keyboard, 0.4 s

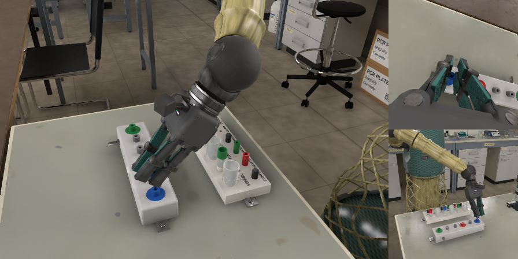R -73 392 442, -59 78 -21, -34 0 94, 12. Camera 497, 0 57 82, 100 -1 0

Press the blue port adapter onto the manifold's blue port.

> a1 f18 x12
